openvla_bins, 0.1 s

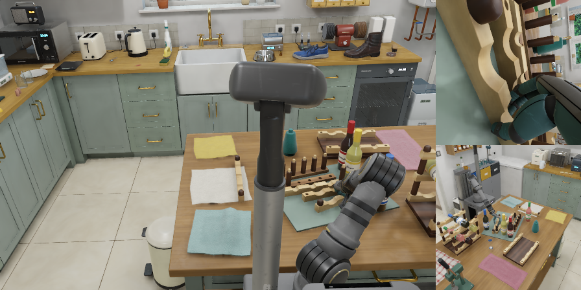R 490 201 1362, 49 63 61, -41 -45 79, 19, tips 13 24 105, 20 55 105, 5 55 105. Base. Camera 908, -4 -86 -51

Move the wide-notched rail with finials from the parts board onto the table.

121 124 123 128 128 128 12 128 128 128 128 128 128 128 128 128 128 128 128
